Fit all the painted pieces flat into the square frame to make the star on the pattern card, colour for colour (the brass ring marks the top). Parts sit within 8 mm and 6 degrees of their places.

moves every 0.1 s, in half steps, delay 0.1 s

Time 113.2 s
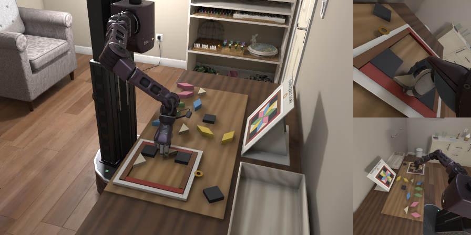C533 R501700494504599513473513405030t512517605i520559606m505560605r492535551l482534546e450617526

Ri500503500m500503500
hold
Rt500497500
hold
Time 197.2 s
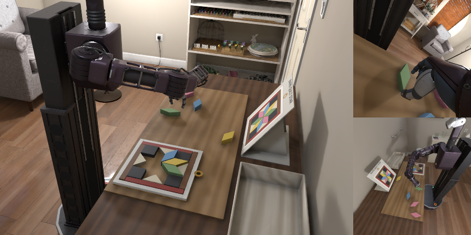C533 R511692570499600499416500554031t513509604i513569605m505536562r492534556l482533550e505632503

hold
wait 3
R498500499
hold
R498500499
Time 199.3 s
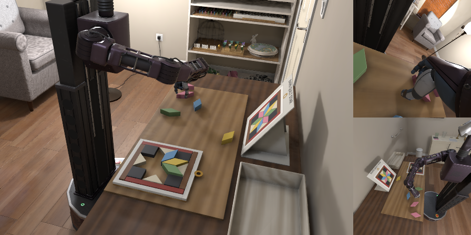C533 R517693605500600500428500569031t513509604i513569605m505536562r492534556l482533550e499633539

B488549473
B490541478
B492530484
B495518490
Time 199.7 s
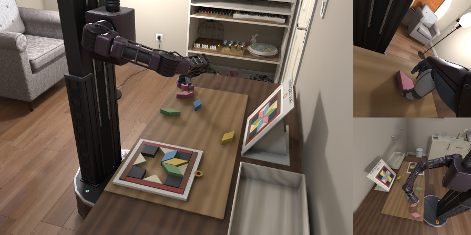C533 R521693617500600499433500574031t513509604i513569605m505536562r492534556l482533550e498633552

hold
hold
hold
hold
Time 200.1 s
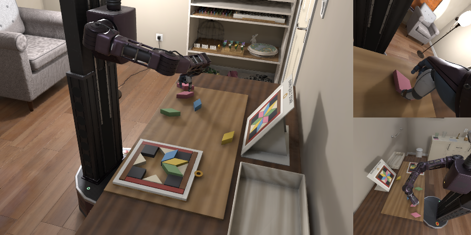C533 R522693617500600500433500574031t513509604i513569605m505536562r492534556l482533550e498633553

hold
R502508510
R503518512e496520518
R501528512e492532518
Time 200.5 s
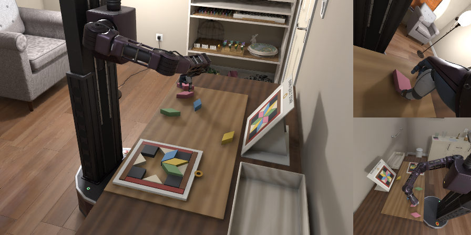C533 R522695618500600500433500574031t513509604i513569605m505536562r492534556l482533550e498635555

R499530506
R499526502
R500518500t500505500i500495500
R500512500
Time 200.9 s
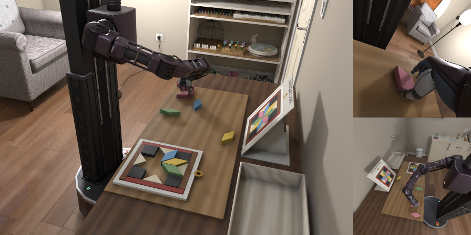C533 R522700619500600500433500574030t513510604i513568605m505536562r492534556l482533550e497639558

R497508501t500505500i500495500
R497504501t500504500i500495500
Rt500504500i500495500
Rt500499500i500499500
Rt500504500i500495499m500500499r500500499l500500499
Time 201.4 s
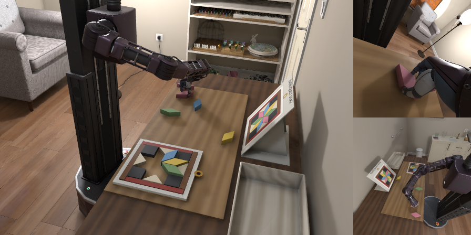C533 R522701619500600500433500574023t513514604i512563606m505536562r492534556l482533550e497640558

Rm500500498r500500497l500500498
Rt500505499m500500497
Rt500505499l501500498
R499496502m500500498r500500498
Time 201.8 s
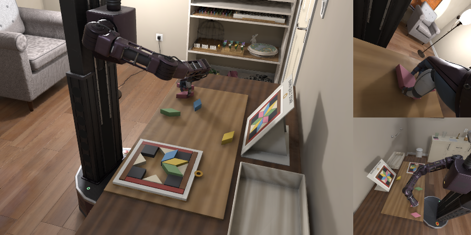C533 R522701619500600500433500574022t513515604i512562605m505536560r492534553l482533548e497640558

R499488502i501495500m500500498l500501498
R499478502
R500470500
R496452489500504500500
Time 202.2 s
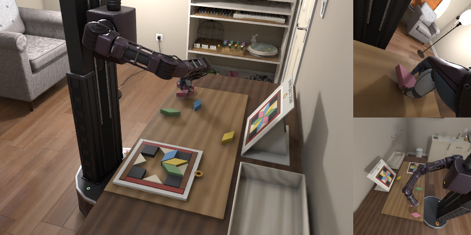C533 R522697619500600500433500574022t513515604i513562606m505536558r492534551l482534546e497638557

R493428473500512500500
R486426443500522500500e490456405
R479446411500534500500e473464380
R475472392501542503500e450480368
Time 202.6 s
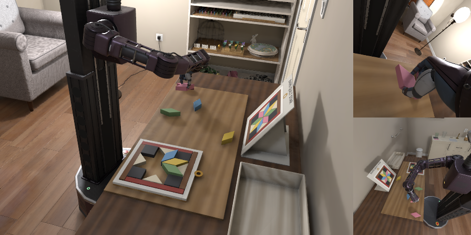C533 R520684608501600499445501583022t512515604i513562606m505536558r492534551l482534546e495630539

R473490385501546503500e435488372
R473498385499546502500e423488379
R473500386500546500500e415490391
R472500388500546500500e408490403
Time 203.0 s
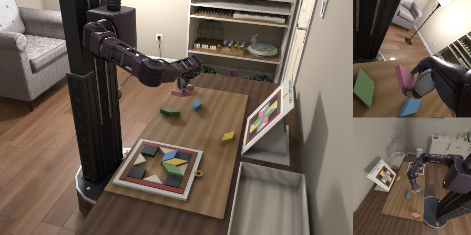C533 R516683587500600500470500596022t512515604i513562606m505536558r492534551l482534546e485628520

R473500386499546502500e403490414
R473500385499546502500e397484422
R473500385500546500500
R474500387500546500500
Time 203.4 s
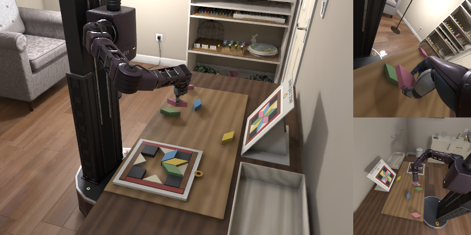C533 R510683561500600500507500600022t512515604i513562606m505536558r492534551l482534546e460625498

R473500386499546502500
R474500387499546502500
R474500387500546500500e408482476
R474500387498546499500
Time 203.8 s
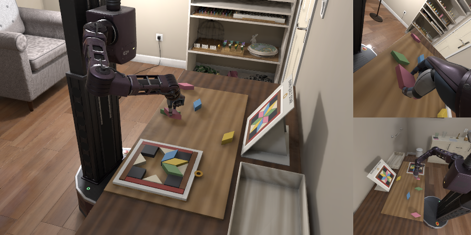C533 R505683540500600500535500594022t512515604i513562606m505536558r492534551l482534546e444624491

R473498385497546501500
R474498387499546502500
R475498385500546500500
R474502387498546499500
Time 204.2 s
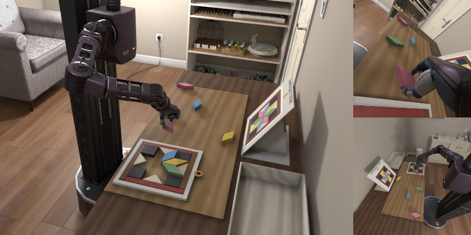C533 R500683513500600501567500574022t512515604i513562606m505536558r492534551l482534546e423620489

R474510387498546499500
R477518400498540499500
R483528422499532502500
R488532449499520502500
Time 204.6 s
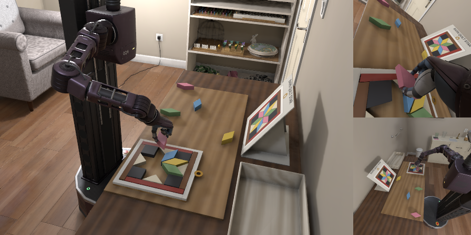C533 R495686494500600500584500555022t512515604i513562606m505536558r492534551l482534546e416620489

R496528476498510499500
R499518493498504499500
R500506500
hold
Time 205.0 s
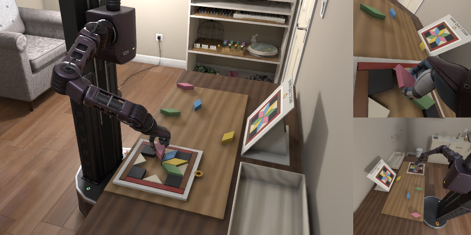C533 R494691488500600500588500548022t512515604i513562606m505536558r492534551l482534546e416622489

hold
Rt501505500i500495499r500501499
hold
R500498504
R502498505
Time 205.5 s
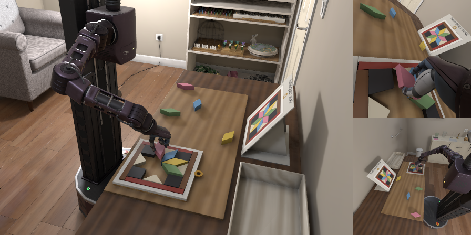C533 R494691488500600500587500548022t513515605i512562605m505536558r492535551l482534546e416622489

hold
hold
hold
R497502501498504499500e498492499
R496508500496508500500
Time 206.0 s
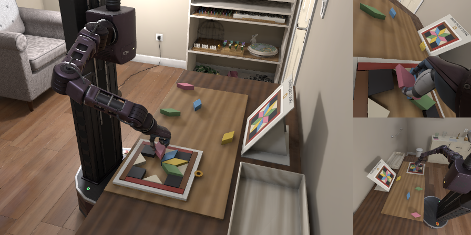C533 R495691489500600500588500548022t513515605i512562605m505536558r492535551l482534546e416621489

R498520499
R499532502
R499528502
R499520502
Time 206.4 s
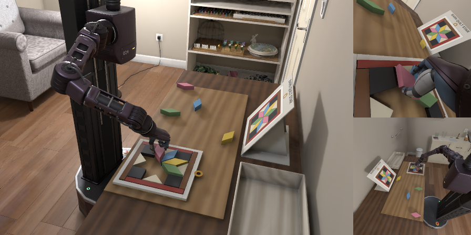C533 R494696488500600498589501545022t513515605i512562605m505536558r492535551l482534546e417622489

R500512500
R501510503
R501504507500496500500
R504502511500494500500
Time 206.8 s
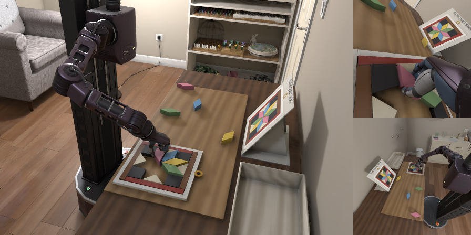C533 R494698488500600498589501546022t513514605i512562605m505536558r492535551l482534546e418623489

R502502510
R501502507500498500500
hold
Rt499505499
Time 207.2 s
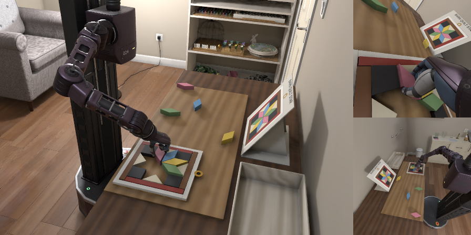C533 R494698489501600498588500548022t513514605i512562605m505536558r492535551l482534546e418624489

R499500502
R499502502501498503500
R502502501502498505500
R502504501t500502500i501498500
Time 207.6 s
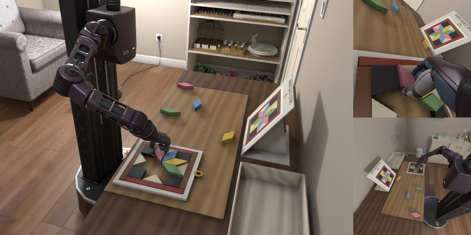C533 R494698489500600499587501549022t512514604i512562605m505536558r492535551l482534546e419624489

Rt501500500i500501500
R499504502499500502500t500498500i500503500
Rt500497500i499505500
Ri500504500
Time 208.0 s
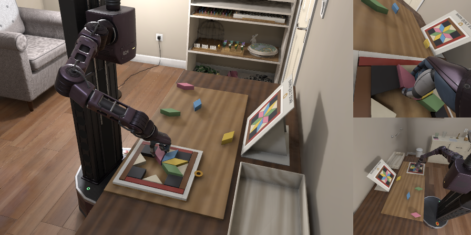C533 R495699489498600499587502549024t512512605i512562605m505536558r492535551l482534546e419624489

hold
Rt500501500i500505501
Rt500501500
R499496502i500506501
R501486503i500507501
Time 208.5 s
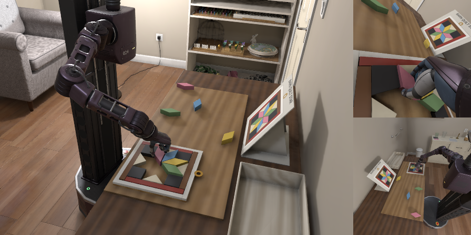C533 R494698489498600499587502549026t512511605i512565605m505536558r492535551l482534546e419624489

R501476503t500498500i500509500m500500502r500500502l500500501
R501468503i500503500m500500503r500499502
R503460523500490500500i501500500m500500504r500499504
R507450556500476500500l500500501
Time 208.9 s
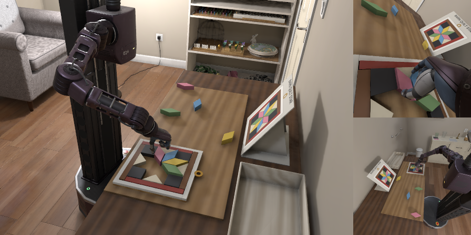C533 R495693491498600499586502551031t512510605i512571606m505536560r492534553l482534547e418622489

R509452587500464500500l500500501
R510470603500458500500r500500501l500500501
R511488611502454501500l501499503e537498497
R514496614502452501500
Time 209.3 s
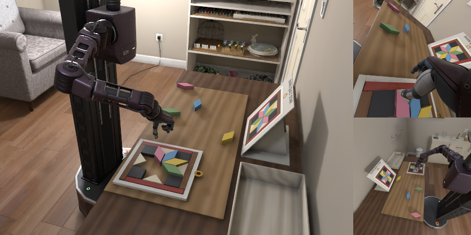C533 R497686510499600499569502573031t512509605i513570606m505536562r492534555l482534548e421620489

R513498611502452501500l500500501
R512500613503452499500l500500501
R511500615503452499500
R512500613502454501500
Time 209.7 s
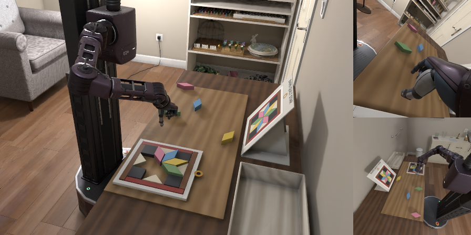C533 R499686533499600499540501591031t512509605i513570606m505536562r492534555l482533550e433623489

R510498612502454501500e583510516
R510498612501454498500
R510502612501452498500
R512508613502452501500
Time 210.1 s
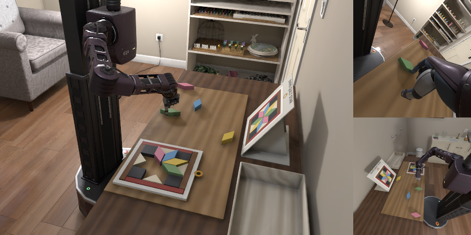C533 R501686556500600499508501600031t512509605i513570606m505536562r492534555l482533551e451626494

R512516600502458501500
R509526581502468501500
R505528553501478498500
R502524529501488498500
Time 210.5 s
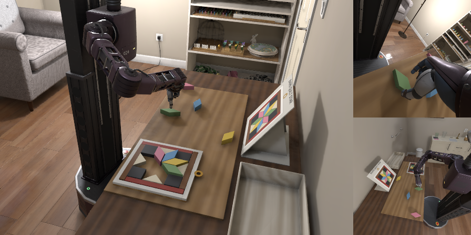C533 R503690571499600500485500599031t512509605i513570606m505536562r492534555l482533551e464630501

R499516513e511504509
hold
R501502503
hold
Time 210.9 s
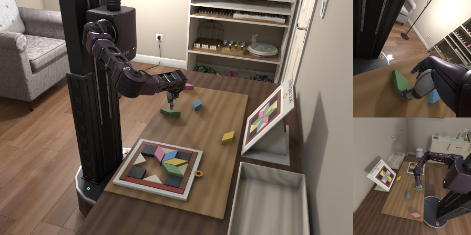C533 R503693574500600500482500598031t512509605i513570606m505536562r492534555l482533551e468632504

hold
R501508503
R501518503
R501528503
R499532502
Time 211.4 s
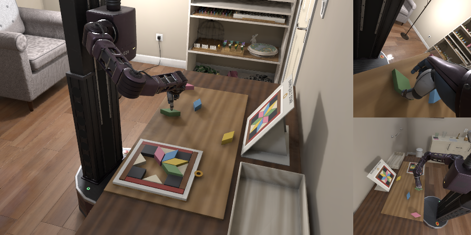C533 R503695574500600500482500598031t512509605i513570606m505536562r492534555l482533551e468634505

R499528502
R499518502t501505500i500496500
R499512502498500499500
R499508502t500505500
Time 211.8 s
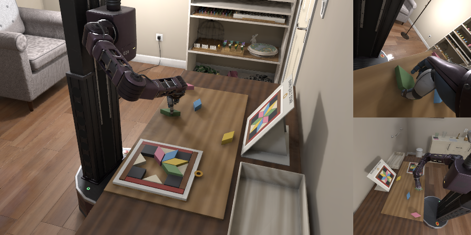C533 R503700574500600500482500598028t513511605i513568606m505536562r492534555l482533551e467636506

R499504502t500504500i500495500
Rt500504500i500494500
Rt500504500i500494500
Rt500502499i500496499l500500499
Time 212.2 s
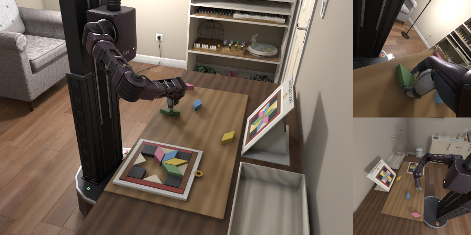C533 R503701574500600500482500598022t513515605i513563606m505536562r492534555l482533550e467637506

Rt500504499i500495499m500500498r500500498l500500498
Rt500506499i500493499
Ri500494499m500500497r500500497l501500498
R501496503l501500498
R499488502
R499478502
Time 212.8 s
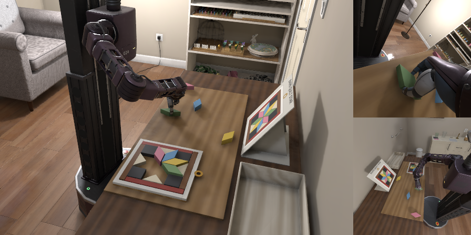C533 R503700574500600500482500598022t512515604i512562605m505536559r492534552l482533547e468636506

R499472502m500501499r500501499l500501499
R499454493
R496430476500504500500
R490426449500508500500e457450459
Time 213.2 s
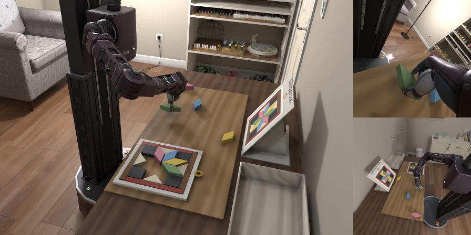C533 R503693572500600500482500598022t512515604i512562605m505537558r492534551l482534546e467633504

R481446421500512500500e436456453
R478472402500514500500
R478488393500516500500
R477498391499516502500
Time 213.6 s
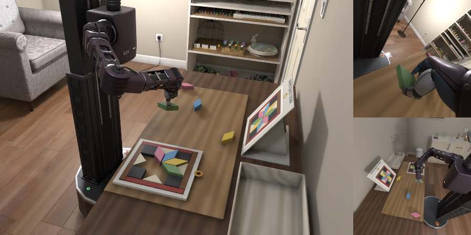C533 R499683553501600500493500600022t512515604i512562605m505537558r492535551l482534546e451625494

R476500393499516502500
R476500393500516500500
R478500393500518500500e438484487
R477500391500518500500
